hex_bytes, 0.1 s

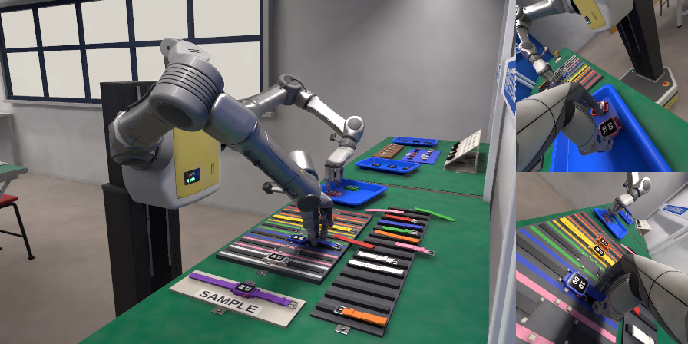R 149 424 976, 11 99 -5, 49 -1 87, 19, tips 16 33 134, 26 68 135, 7 68 135, -11 47 60. L 277 420 1446, 0 100 0, 65 0 76, 27, tips 14 -21 134, 16 -81 135, 7 -47 80, -11 -43 71. Base. Camera 444, 0 24 97, 100 1 0

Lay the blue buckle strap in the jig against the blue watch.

82483A7BE79B8447FEBE67FA7ED800800810800800814800800800800800800800800800800BEB800800800800800800800800800800800800800800800
